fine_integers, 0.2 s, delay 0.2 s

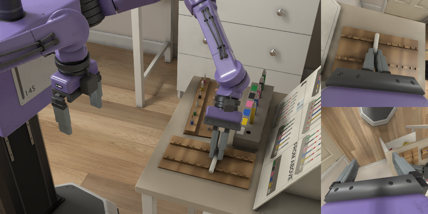R 333 -99 236, 0 0 -100, 0 100 0, 94. L 561 144 23, 14 -63 -77, -98 -22 0, 11. Base. Camera 874 -639 856, -41 66 -63, 85 52 -1
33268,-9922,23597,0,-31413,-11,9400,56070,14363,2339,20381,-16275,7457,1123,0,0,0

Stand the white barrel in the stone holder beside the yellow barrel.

33264,-9929,23596,-1,-31413,-11,9400,56038,14343,3735,20415,-16327,7429,0,4,-2,0
